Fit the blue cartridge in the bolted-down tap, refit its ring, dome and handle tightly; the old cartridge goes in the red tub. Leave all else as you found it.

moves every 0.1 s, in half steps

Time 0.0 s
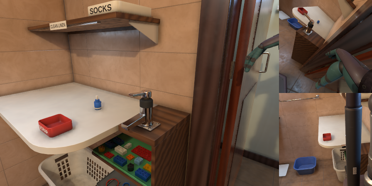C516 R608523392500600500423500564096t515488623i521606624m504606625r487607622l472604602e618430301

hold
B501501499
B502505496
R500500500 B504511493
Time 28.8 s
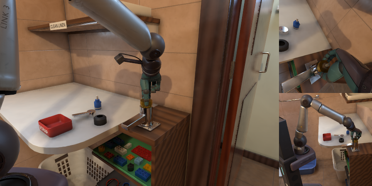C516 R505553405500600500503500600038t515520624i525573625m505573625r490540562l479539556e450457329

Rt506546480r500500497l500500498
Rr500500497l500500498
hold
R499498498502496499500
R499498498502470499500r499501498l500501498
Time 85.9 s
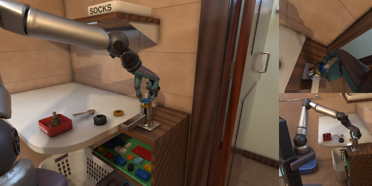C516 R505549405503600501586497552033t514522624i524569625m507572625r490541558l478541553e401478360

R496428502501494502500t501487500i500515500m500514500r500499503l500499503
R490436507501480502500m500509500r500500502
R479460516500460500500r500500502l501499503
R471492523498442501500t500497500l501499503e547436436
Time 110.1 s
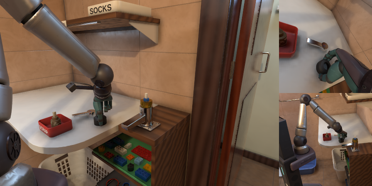C516 R457576411500600500473500596048t515514625i524577626m507576626r490540566l479539560e421462344

Rt502527494i499489498m499489496r500500497l501500497
Rt503530493i499486497m499487496
Rt503530493i499484497m500485496r500500497l501501497
Rt502529493m500484496r500500497l501500497
hold
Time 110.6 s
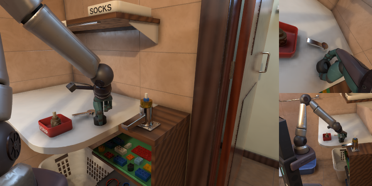C516 R457576411500600500473500596045t515516624i524577625m506576625r490540562l479540556e421462344

Rr500500497l500500498
hold
Rr500501497l500500498
hold
R506486498l500501498
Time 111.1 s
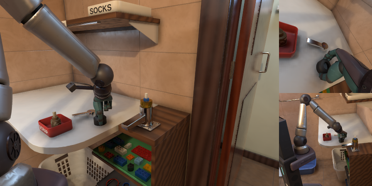C516 R457576410500600500473500596045t515516624i524577625m506576625r490541558l479539553e421462344

R514466496r499501498
R533442495500504500500
R560424492500506500500
R582416488500510500500r500502499l500501499
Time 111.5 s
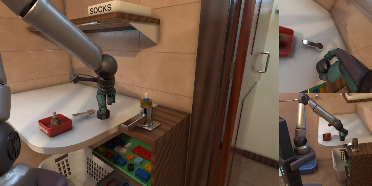C516 R463567410500600500475500597045t515516624i524577625m506576625r490542556l478541551e422460340

R598412486500512500500
R601412487500512500500
R603410486500514500500
R603410486500514500500
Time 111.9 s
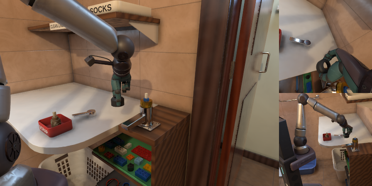C516 R479553408500600500482500598045t515516624i524577625m506576625r490543556l478542551e425458337

R602412484500514500500
R605420485500512500500
R609432485500512500500
R603456486500512500500
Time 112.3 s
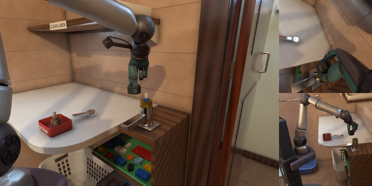C516 R496540406500600500489500599045t515516624i524577625m506576625r490543556l478542551e429459339

R586482487500510500500
R559502490500508500500
hold
hold
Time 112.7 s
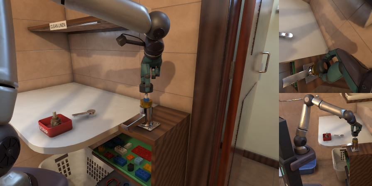C516 R506540405500600500493500600045t515516624i524577625m506576625r490543556l478542551e434461345

hold
hold
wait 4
R499516498
R499534498
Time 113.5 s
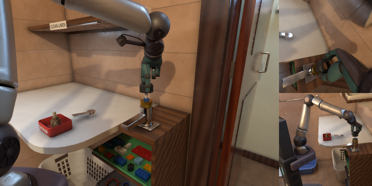C516 R506540405500600500493500600045t515516624i524577625m506576625r490543556l478542551e434462346

R499554498
R499564498
R501562497
R499552498
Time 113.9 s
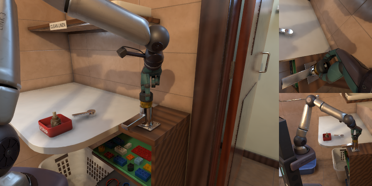C516 R505550405500600500493500600045t515516624i524577625m506576625r490543556l478542551e435464350

R501534497
hold
hold
hold
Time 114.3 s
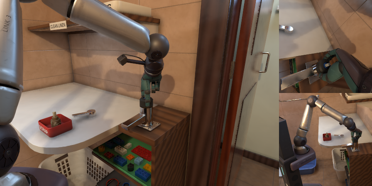C516 R506554405500600500493500600045t515516624i524577625m506576625r490543556l478542551e436465351

hold
R499508498t505542486i497478495m499479493
R499518498t506547482i497475493m499477491
R499528498t506549481i497473493m499475491
R499532498t505548480
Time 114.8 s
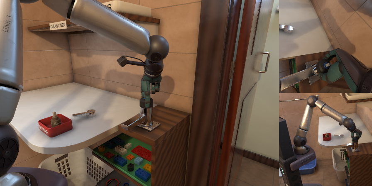C516 R506555405500600500493500600044t515517624i524576625m506575625r490543556l478542551e437465352

R499532498
R499530498
hold
hold
R499518498t505546483i498476494m500477492
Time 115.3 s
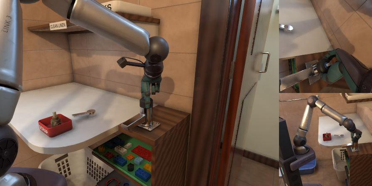C516 R506555405500600501493499600044t515516624i524576625m506575625r490543556l478542551e437465352

R499508498t504542486i498478495m500479493
R499500498t504539488i498479495m500481494
R498492496t503537489i498481496m499482495
R498492496t503536490i498482496
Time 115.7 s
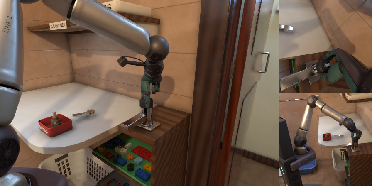C516 R506555405500600500493500600044t515516624i524576625m506575625r490543556l478542551e437465352

Rt503535491m499483495
Rt503534491i498483496
Rt503533491m500484495
Ri498483497
hold
Rt502532492
R499500498
Rt501516498i499491499m500492498
R499502498t500501500i500501500m500500501
Rt500498500i500502500m500502500
Rt500497500i500504500m500504500
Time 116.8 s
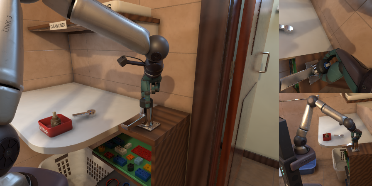C516 R506555405500600500493500600048t515514625i524578626m506576626r490543556l478542551e437465352

Rt500494499i500507499m500507499r500499502l500499501
Rt500496500i500506500r500496503l501498505
Rt500499500i500501500m500503500r500499505l500499504
Rt500502500m500499500r500499504l501498504
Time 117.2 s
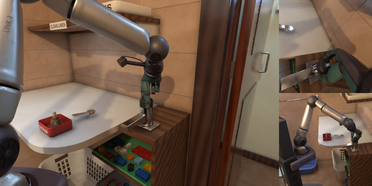C516 R505555405500600500493500600059t515509624i524584626m506583625r490540559l478540554e437465352

R501486497t500499500i500501500m500502500r500501505l500499504
R501464497r500499505l501499504
R494444501500498500500t500505500i500498500m500498500
R481432506500494500500t501515499i499492500m500492499r500500501l501501500
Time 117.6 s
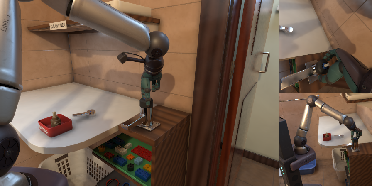C516 R505551405500600500493500600059t515510624i524584626m506584625r490540565l479539558e436464350

R454444515500486500500t500505500i499498500m500498500r500500501l500500501
R422468527500474500500t501514498i499492499m500492499r500500499l500500499
R396496536500466500500t500494501i500502500m500502501r500500501l500500501
R383520542500460500500t500494500r500500501
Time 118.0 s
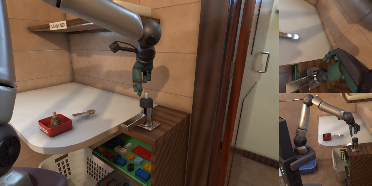C516 R495545409500600500481500598039t516522624i523576625m506576625r490540565l479539558e431461345

R379534544500460500500
R381544543500460500500
R381546543501460502500t500499500
R381548543501460502500
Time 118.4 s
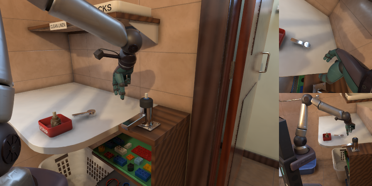C516 R476551416500600499460501592052t515513624i523580626m506580626r490540566l479539559e427461345

R381548543501460502500
R381548543500460500500
R383548542500462500500
R387546540502464499500
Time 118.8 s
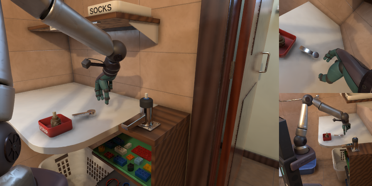C516 R456559424500600499440501580052t515513624i523580626m506580626r490540566l479539559e423464349

R404540535503468501500
R428530525501476502500
R454518515501484502500
hold
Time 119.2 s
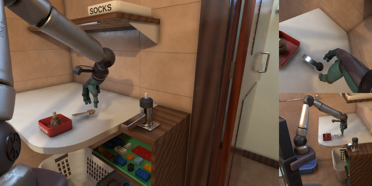C516 R443565429500600500429500570052t515513624i523580626m506580626r490540566l479539559e420467353

hold
hold
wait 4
R504500498
hold
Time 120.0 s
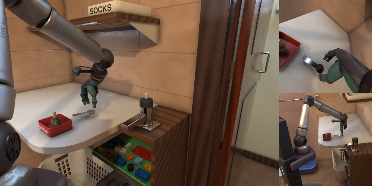C516 R442565429500600500428500569052t515513624i523580626m506580626r490540566l479539559e420467353

hold
R501498497
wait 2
R501520497
R503542497500502500500
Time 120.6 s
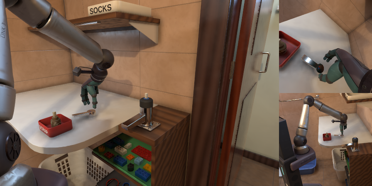C516 R442566429500600500428500569052t515513624i523580626m506580626r490540566l479539559e420467353

R503560497
R503560497
R503542497
R501522497
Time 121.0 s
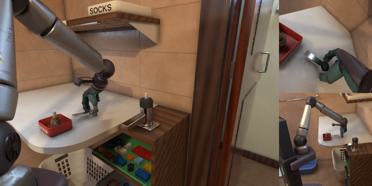C516 R442575429500600500428500570052t515513624i523580626m506580626r490540566l479539559e421470358

hold
Rt500505500i500495500m500494500
hold
Rt500505500i500495500
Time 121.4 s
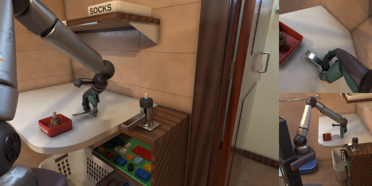C516 R442576429500600500428500570044t515517624i523576626m506575626r490540566l479539559e421470358

Rt500504500i500495500m500494500
Rt500504500i500494500m500494500
Rt500504500i500494500m500494500
Rt500499500i500494500m501500499
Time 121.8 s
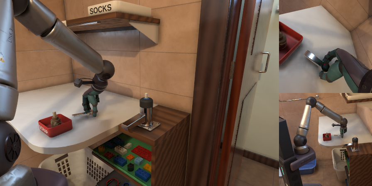C516 R442576429500600500428500570038t515519625i523571626m506571626r490540566l479539559e421470358

Rt500506499i500497499m500496498
Rt501518496i499493498m500491497r500500498l500500498
Rt502529492i499489496m499487495r500500497
Rt503530491i499487496m500486495l501500497
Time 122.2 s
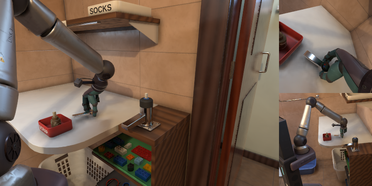C516 R442576429500600500428500570035t515520624i524570625m506570625r490540564l478539558e421470358

Ri499486496m500485495r500500497
Rr500500497l501501498
Rt502521495i498490498m499489497l501501498
Ri498491498r500500497l500500498
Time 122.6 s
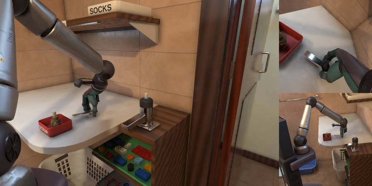C516 R442576429500600500428500570035t515521624i524570625m506570625r490540561l479540555e421470358

Rl500500498
Rr500501497l500500498
R507488497
R518466492i499490498l500501498
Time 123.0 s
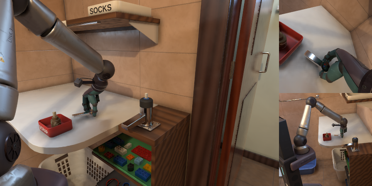C516 R443575429500600500428500570035t516520624i524570625m506570625r491541558l479540553e421470358

R543444484500498500500r499501498
R572432471
R597426462500496500500t501522495i499489497r499501499l500501499
R610426457500496500500t501525494i498488497m500487496r500502499
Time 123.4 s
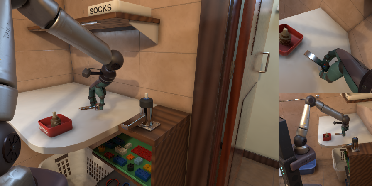C516 R454565424500600500427500569035t516520624i524570625m506570625r490542556l478541551e424467355

R614424455500494500500t502527492i498486496m500486495
R614426455t502529492m500485495
R614426455500494500500
R614426455
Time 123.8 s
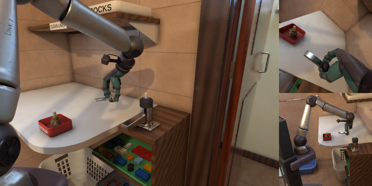C516 R472553418500600500425500567034t515520624i523570625m506570625r490543556l478542551e431465353

R614426455498494501500
R614426455498494501500
R617434454498494501500
R618446451500494500500
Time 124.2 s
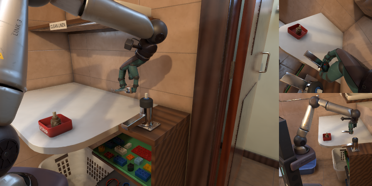C516 R491541411500600500423500564034t515521624i523570625m506570625r490543556l478542551e440466354

R609468455
R589490464500496500500
R560504476
R531508486
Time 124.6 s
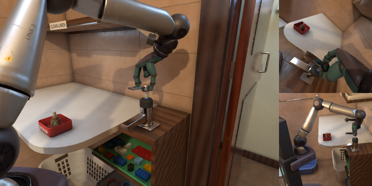C516 R505539405500600500422500563034t515521624i523570625m506570625r490543556l478542551e450470357

hold
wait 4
R497498499
hold
hold
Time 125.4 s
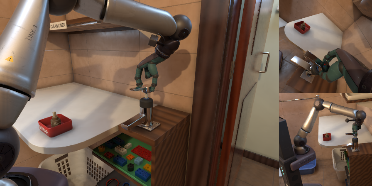C516 R505540405500600500422500562034t515521624i523570625m506570625r490543556l478542551e451471357

R497498497
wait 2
R499498498
hold
R499504498
